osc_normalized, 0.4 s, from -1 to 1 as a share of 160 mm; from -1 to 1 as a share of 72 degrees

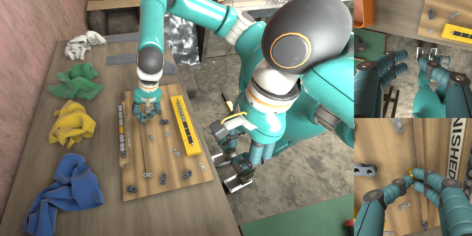R 552 -82 35, 18 -4 -98, 96 -22 19, 0, tips 0 -8 145, 12 6 146, -12 6 146. L 420 221 224, 0 0 -100, 0 -100 0, 16, tips 0 17 145, 12 -16 147, -12 -16 147. Base. Camera 601 334 550, -23 -57 -79, -93 38 1

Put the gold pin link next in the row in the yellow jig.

[-0.217, 0.145, 0.172, -0.010, 0.056, 0.018, 1.00, 0.000, 0.000, 0.000, 0.000, 0.000, 0.000, 0.000, 0.000, 0.000, 0.000, 0.000, 0.000, 0.000, 0.000, 0.000, 0.74, 0.000, 0.000, 0.000, 0.000, 0.000, 0.000, 0.000, 0.000, 0.000, 0.000, 0.000, 0.000]
